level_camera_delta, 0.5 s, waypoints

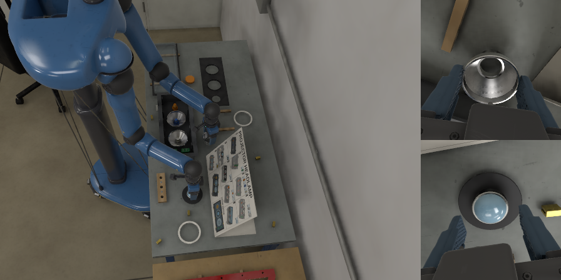R 1 1523 628, 0 100 0, 13 0 -99, 70. L 79 1522 926, -1 100 -1, 39 0 -92, 70. Base. Camera 1587, 5 86 51, 100 -6 0

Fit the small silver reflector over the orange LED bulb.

R500500500 L452424516500487500490 B500500500
